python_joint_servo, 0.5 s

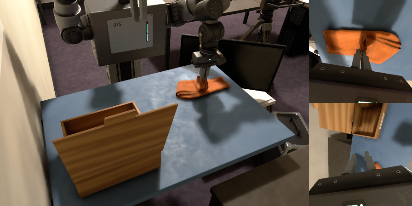R joints 166 0 -117 89 -72 40 57, 480 -62 362, 58 -11 -81, -76 -45 -48, 26. L joints 131 30 -118 119 -68 28 -11, 458 217 50, -1 0 -100, -11 -99 0, 5. Torso joints 542. Base. Camera 1181 -276 652, -70 26 -66, 35 94 0
right.servo_j([2.899, 0.001, -2.042, 1.560, -1.259, 0.703, 0.992])
right.gripper.move(0.026)
left.servo_j([2.284, 0.519, -2.061, 2.069, -1.183, 0.490, -0.191])
left.gripper.move(0.005)
torso.move(0.542)
base.move(0.000, 0.000, 0.000)

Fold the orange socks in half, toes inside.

right.servo_j([2.898, 0.000, -2.042, 1.559, -1.259, 0.703, 0.991])
left.servo_j([2.256, 0.543, -2.120, 2.055, -1.159, 0.437, -0.243])
left.gripper.move(0.018)
